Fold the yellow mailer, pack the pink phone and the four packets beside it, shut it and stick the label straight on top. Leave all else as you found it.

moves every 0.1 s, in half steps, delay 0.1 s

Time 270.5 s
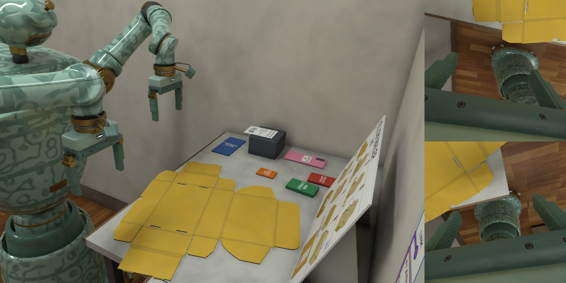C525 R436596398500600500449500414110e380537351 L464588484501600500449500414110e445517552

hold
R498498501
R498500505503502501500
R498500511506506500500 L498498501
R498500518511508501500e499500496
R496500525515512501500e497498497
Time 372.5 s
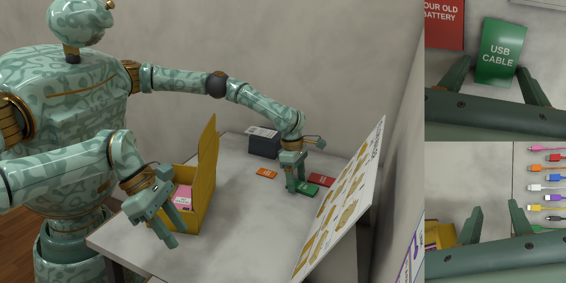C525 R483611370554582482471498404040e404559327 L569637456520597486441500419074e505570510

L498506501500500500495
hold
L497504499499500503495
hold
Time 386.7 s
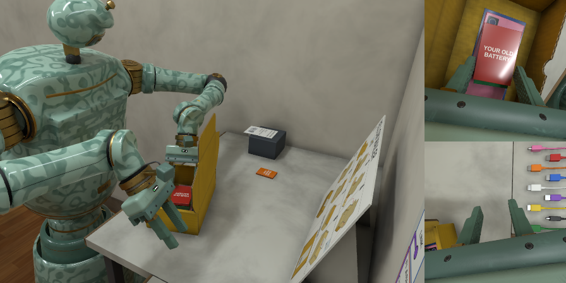C525 R483612370554582482471498404040e404560327 L480630436494588454401500512067e502577531

L501498502
hold
L500498500
hold
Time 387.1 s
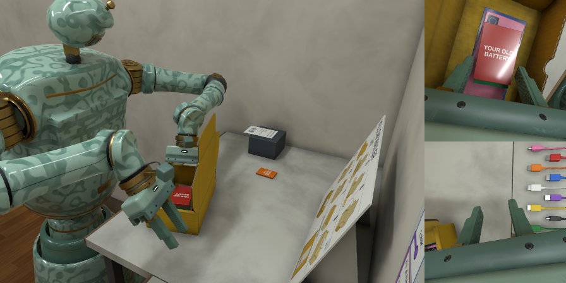C525 R483612370554582482471498404040e404560327 L480630436494588454401500512065e502577531

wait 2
L498448501
L499400509504498499500
L491398543522492497500
L485424581544486498500
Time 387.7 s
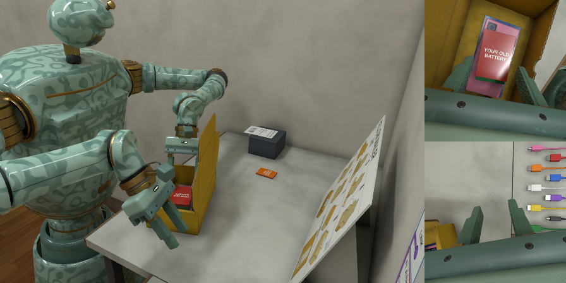C525 R484612370554582482471498404040e404560327 L480620437495589454401500511065e503570531

L481456610557480500500
L481480625565476499500
L498490632566472503500
L517492631561470505500
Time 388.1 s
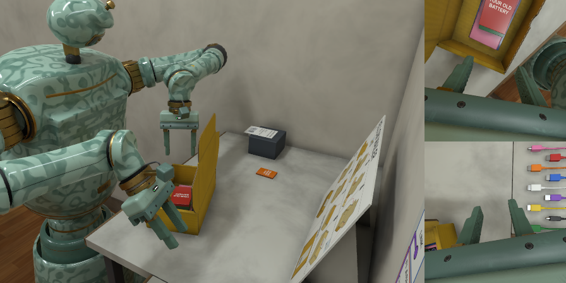C525 R483612370554582482471498404040e404560327 L476609458500599489400500496065e501548531

L543496620547468507500
L565502605534468505500
L585510583518468504500
L600516563507468502500
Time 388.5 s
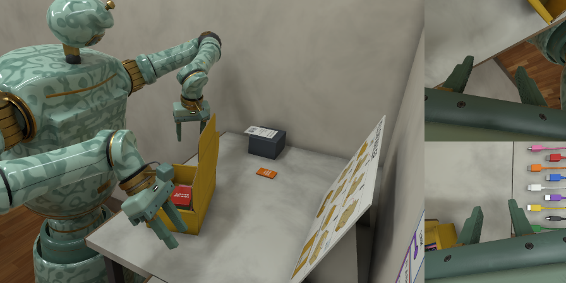C525 R483612370554582482471498404040e404560327 L485608484493597522404500473065e496541542

L610524538497466497500
L616528513489464491500
L618532492483460487500
L618536474480458484500
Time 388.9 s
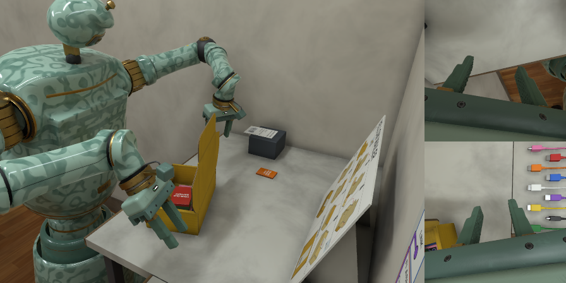C525 R483612370554582482471498404040e404560327 L508613492489598518414499450065e494548551

L617538460478458480500
L613538449477458476500
L611538441478460472500
L602534440480462471500
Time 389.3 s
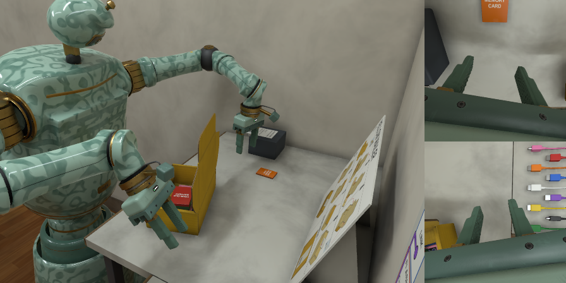C525 R483612370554582482471498404040e404560327 L533621485499600501434500425065e498555546

L563520462487476479500
hold
L502498499497498497500
L500498500
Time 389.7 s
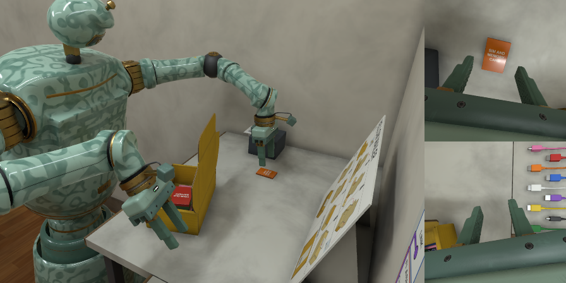C525 R484612370554582482471498404040e404560327 L547626477513599493448500415065e500559540

hold
L500500500499500498500
hold
L501514497
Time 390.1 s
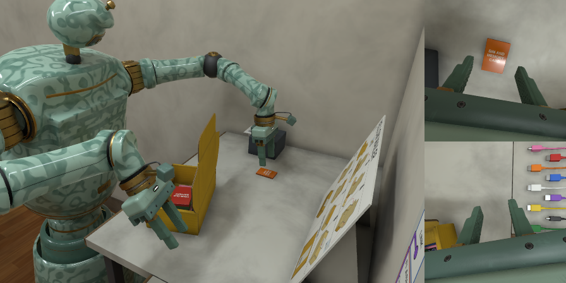C525 R483612370554582482471498404040e404560327 L548626476513599492448500415065e500559540

L506542492
L506552492
L502538495e503512490
L498520501
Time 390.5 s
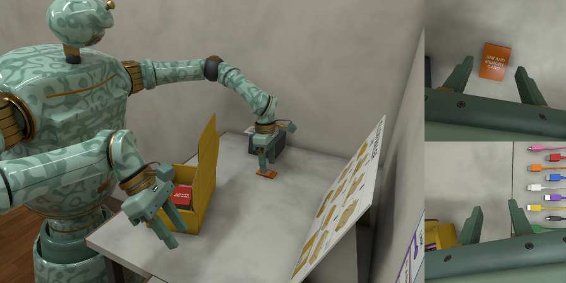C525 R483612370554582482471498404040e404560327 L549633475513599492448500415065e501563538

L498512501
L498510501
L500508500
L500506500
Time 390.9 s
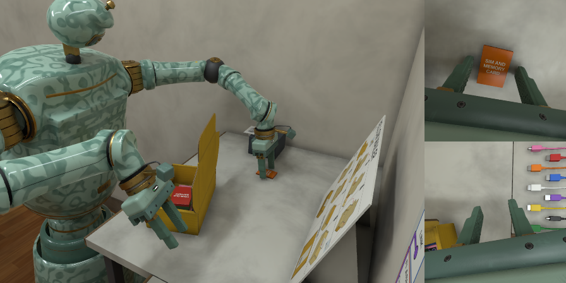C525 R483612370554582482471498404040e404560327 L549637475513599492448500415065e502564537

L500504500
L498504501
hold
L498504501500500500495
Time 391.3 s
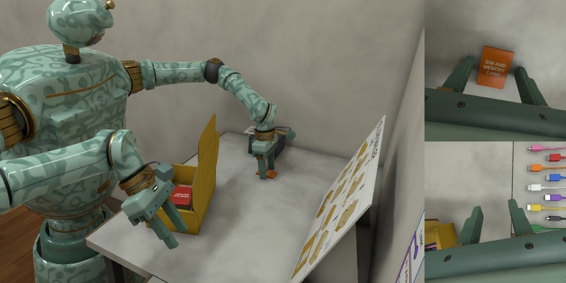C525 R483612370554582482471498404040e404559327 L549638475514599492448501415065e502564537

hold
L498504501499500503495
hold
L498504501498500501495
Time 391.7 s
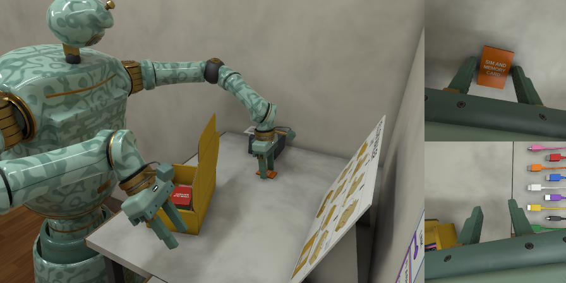C525 R483612370554582482471498404040e404560327 L549638475513599492448500414056e502564537

hold
L497504499500500500495
hold
L497504497499500503495
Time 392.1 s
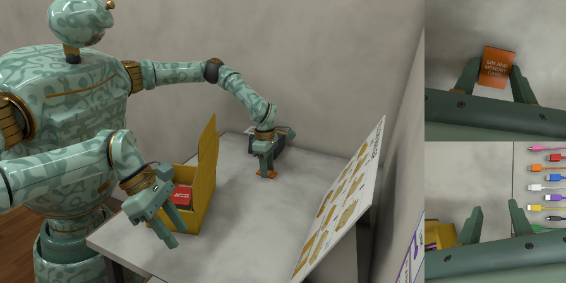C525 R483612370554582482471498404040e404560327 L549638476514599492448501414046e502564537

hold
L497504499498500501495
hold
hold
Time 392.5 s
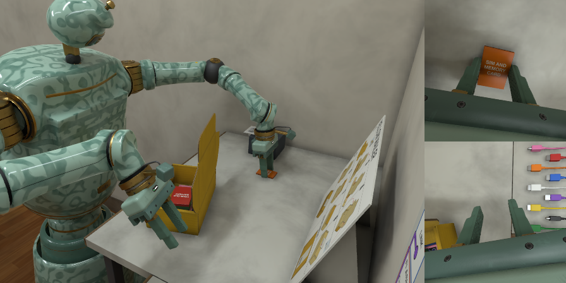C525 R483612370554582482471498404040e404560327 L549638476514599492448500414043e502564537

hold
L489474504501504504500
L475442513504508507500
L450422534509518514505
L421424554515530520500
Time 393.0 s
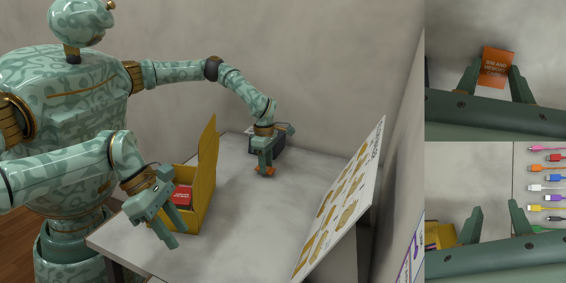C525 R484612370554582482471498404040e404560327 L546632477512599493446500416043e501561539

L404436566521536525500
L394448568525540525500
L387456558527540524500e480464528
L381460543526540521500e484462516
